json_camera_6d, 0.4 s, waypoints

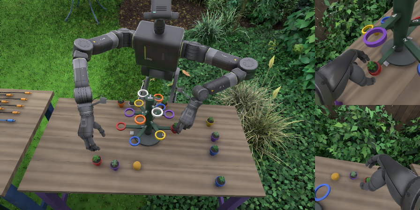R -264 166 909, 34 69 63, -23 72 -66, 58, tips 15 10 124, 24 83 125, 6 84 125, -10 40 66, -21 39 59. L 121 115 1118, -26 58 77, 36 -68 64, 60, tips 15 -9 124, 24 -84 125, 7 -84 125, -10 -40 65, -22 -39 59. Base. Camera 998, 7 -67 -74
{"right": {"position": [-0.264, 0.166, 0.909], "rotation": [0.911, -0.082, -0.405, -0.228, 0.717, -0.659], "gripper": 0.058, "thumb": [0.015, 0.010, 0.124], "index": [0.024, 0.083, 0.125], "middle": [0.006, 0.084, 0.125], "ring": [-0.010, 0.040, 0.066], "little": [-0.021, 0.039, 0.059]}, "left": {"position": [0.121, 0.115, 1.118], "rotation": [-0.896, -0.443, 0.034, 0.361, -0.682, 0.636], "gripper": 0.060, "thumb": [0.015, -0.009, 0.124], "index": [0.024, -0.084, 0.125], "middle": [0.007, -0.084, 0.125], "ring": [-0.010, -0.040, 0.065], "little": [-0.022, -0.039, 0.059]}, "base": [0.000, 0.000, 0.000]}

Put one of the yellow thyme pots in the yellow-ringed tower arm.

{"right": {"position": [-0.263, 0.165, 0.909], "rotation": [0.911, -0.082, -0.405, -0.229, 0.716, -0.659], "gripper": 0.058, "thumb": [0.015, 0.010, 0.124], "index": [0.024, 0.083, 0.125], "middle": [0.007, 0.084, 0.125], "ring": [-0.010, 0.041, 0.065], "little": [-0.021, 0.039, 0.059]}, "left": {"position": [0.240, 0.084, 1.118], "rotation": [-0.704, -0.666, 0.246, 0.674, -0.519, 0.525], "gripper": 0.060, "thumb": [0.015, -0.009, 0.124], "index": [0.024, -0.084, 0.125], "middle": [0.007, -0.085, 0.125], "ring": [-0.010, -0.040, 0.066], "little": [-0.022, -0.039, 0.059]}, "base": [0.000, 0.000, 0.000]}
